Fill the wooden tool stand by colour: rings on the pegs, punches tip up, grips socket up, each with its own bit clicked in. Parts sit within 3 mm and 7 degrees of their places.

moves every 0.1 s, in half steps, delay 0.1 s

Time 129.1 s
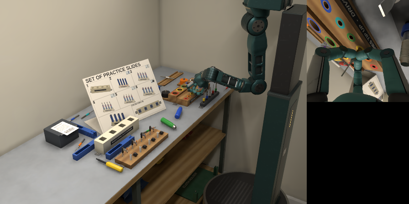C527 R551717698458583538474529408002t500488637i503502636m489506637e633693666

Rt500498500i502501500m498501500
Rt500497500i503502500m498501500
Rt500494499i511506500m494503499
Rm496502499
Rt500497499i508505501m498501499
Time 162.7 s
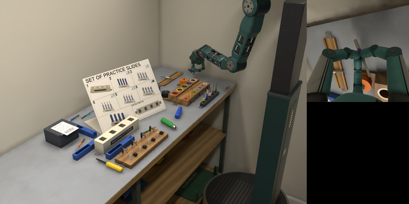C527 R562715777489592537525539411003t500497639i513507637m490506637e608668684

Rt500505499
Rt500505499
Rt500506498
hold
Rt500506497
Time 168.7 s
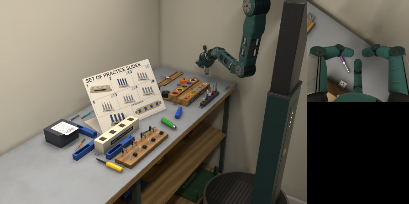C527 R580712773505582556586525456020t500482636i516509636m484509637e617671672

R459526484464532554500
R462520494469528545500
R469514500476520533500
R481508503486512519500
hold
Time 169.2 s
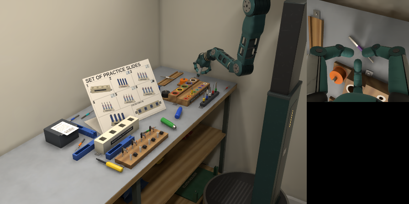C527 R569719770479592533557539428020t500482636i516509636m484509637e615670677

hold
hold
R502502499501496498500
R502508499500490500500
R502510501500488500500
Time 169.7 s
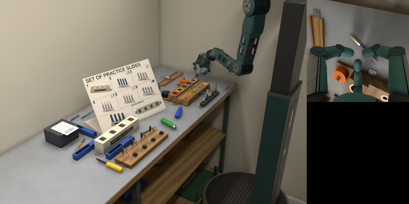C527 R568719770477592531556539427020t500482636i516509636m484509637e615670677

R499512502
R500512500
R501512498
R501512498
R500512500
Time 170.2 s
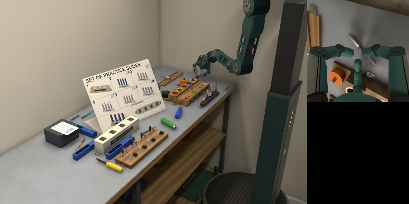C527 R568722770475592530559539429020t500482636i516509636m484509637e615670678

R500512500
R500512500
R500512500
R500512500
R500512500
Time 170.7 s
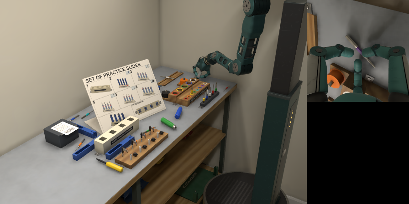C527 R568726770475592530559539429020t500482636i516509636m484509637e615670678

R500512500
R500512500
R500512500
R500512500
R500510500
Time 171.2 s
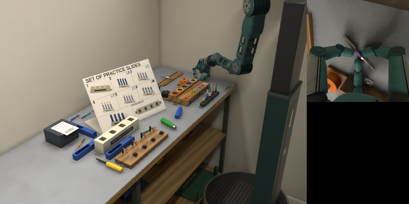C527 R568729770475592530559539429020t500482636i516509636m484509637e615670679

R500508500
hold
R500500500
hold
hold
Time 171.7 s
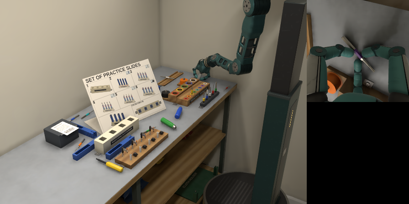C527 R569729770475592530559539429020t500482636i516509636m484509636e615670679

hold
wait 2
Rt500505500i496498500m503498500
Rm504498500
Rt500505500i496498500m504498500
Rt500504500i496498500m504498500
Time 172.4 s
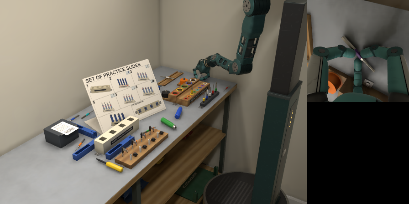C527 R569729770475592530559539429013t500486636i513507636m487508636e615670679

Rt500504500i496498500m504498500
Rt500504500i496498500m499500500
Rt500504500i500500499
Rt500504500
Rt500504501
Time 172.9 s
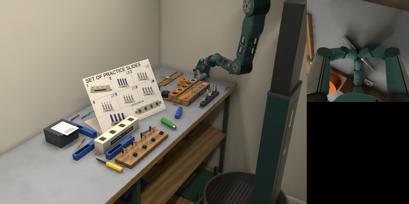C527 R568729770475592530559539429007t500492636i511506637m487507637e615670679

Rt500499500i498499499m502499499
Rt500500499i495497497m505497497
Rt500502497i493496495m507496495
Ri492495495m508496495
hold
hold
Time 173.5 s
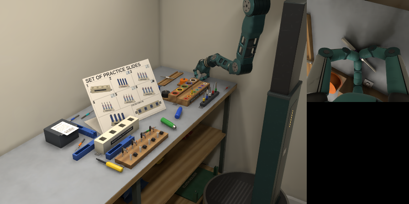C527 R569730770475592530559539429004t500495633i510506637m489507636e615670679

R498490499
R498480499
R498466499
R500456500
R500444500t500500501i494497495m505497496
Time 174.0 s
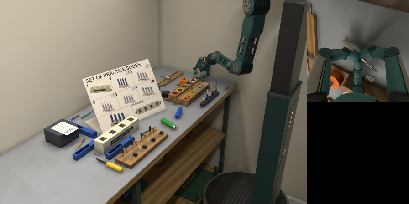C527 R568725770475592530559539429003t500495633i510506637m489506636e615670678

R500442500i495497496m504498496
R500460500
Rm504498497
hold
hold
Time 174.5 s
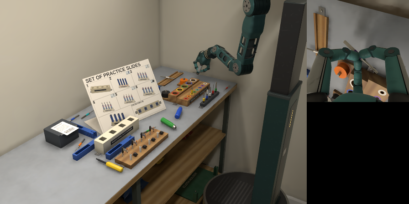C527 R568715770475592530559539429003t500495633i510506637m489507636e615670678

hold
Rt500492506
Rt500496505i496498497
Rt500503502
Rt500503502
Rt500503502
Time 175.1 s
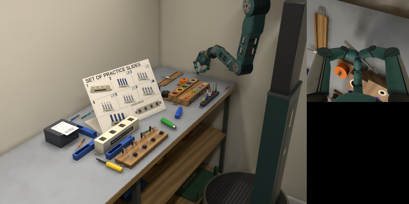C527 R568715770475592530559539429006t500490638i510506637m489507636e615670678

Rt500503502
Rt500503502i497498498
hold
hold
R500484500t500506494i498499498m501499499
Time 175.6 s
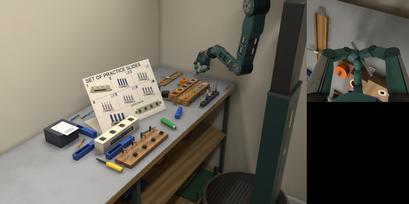C527 R568715770475592530559539429004t500495642i511506637m488507636e615670678

R500470500t500508492i495497496m504498497
R500472500t500509492i492496495m507496496
Rt500507494i492495494m508496495
Rt500506495
hold
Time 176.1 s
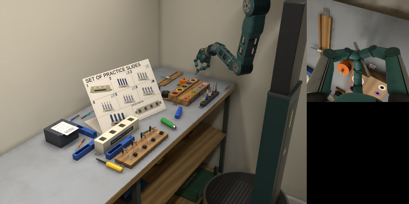C527 R568711770475592530559539429003t500497639i511506637m488507637e615670678

R498498499500498500500
R491480487500488494500
R481462472499476487500
R472450451496462476500
R471452432492452469500t500505496i491496493m508496494
R478460423490448462500t500506496i490496493m509496493
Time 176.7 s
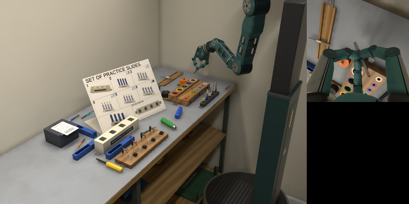C527 R565705764479594525572532439003t500497639i511506637m488507637e614670679

R487472420488446459500i489495493m510496493
R498484418487448459500t500507495i488495491m511495492
R507494417485448458500i488495491m511495491
R515506415483450456500i488495491m511495492
R520518414483452458500i488495491m511495492
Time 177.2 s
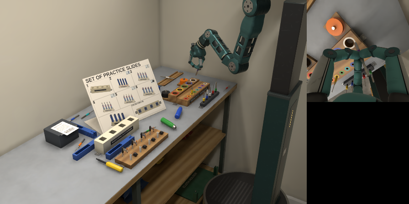C527 R563699743505599512597498478003t500497639i511506637m488507637e609669682

R520530427482462466500i488495491m511496492
R517536445486472475500t500506496i488495491m511496492
R510526472491486487500i488495491m512496492
R503510490i488495491m512496492
R500500500498500499500i488495491m512496491
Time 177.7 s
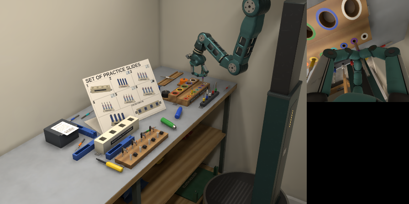C527 R568705727528596506595471509003t500497639i511506637m488507637e608669679

R500500500i487496490m512496491
Ri487496490m512496491
R500504500501500504500i487496490m512496491
R500506500502500507500i487496490m512496491
R502508501502500507500i487496490m512496491
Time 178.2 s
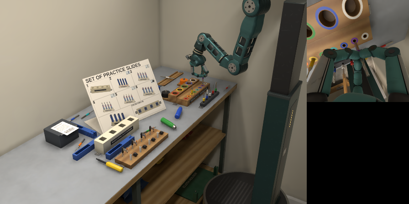C527 R568705727528596505596472509003t500497639i511506637m488507637e608669679

R502510501i487496490m512496490
R500512500i487496490m512496490
R500512500i487496490m512496490
R500512500i487496490m513496491
R500512500i487496490m513496491
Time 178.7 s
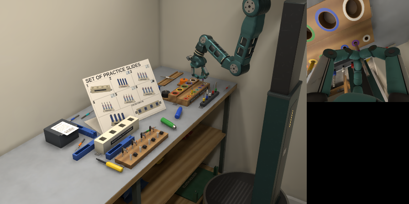C527 R568708727525597506596475509003t500497639i511506637m488507636e610670677

R500512500i487496490m513496491
R500512500t500505497i487496490m513496491
R500512500i487496490m513496491
R500512500i487496490m513496491
R500512500i486496490m513496491
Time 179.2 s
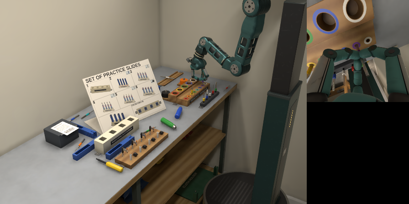C527 R568711727525597506596475509003t500497639i511506637m488507636e611670676

R500512500i486496490m513496491
R500512500i486496490m513496491
R500512500i486496490m513496491
R500512500i486496490m513496491
R500510500i486496490m513496491
